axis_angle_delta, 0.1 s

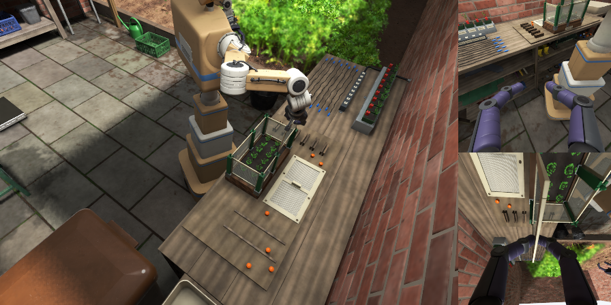R 175 -574 352, 41 29 -86, -52 85 4, 0, tips 0 -5 144, 0 8 146. L 369 339 239, 1 -86 -51, -100 -1 0, 38, tips 0 28 146, 0 -27 146. Base. Camera -433 -1109 1073, 29 54 -79, 90 -43 4

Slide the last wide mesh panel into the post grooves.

right position: 0.0 0.0 -0.5; rotation: -0.93 0.06 -0.36 0.1; gripper: 0.0; thumb: 0.0 3.3 -2.5; index: 0.0 -4.9 -4.5
left gripper: 3.9; index: 0.0 0.0 0.1
base: 0.0 0.0 0.0
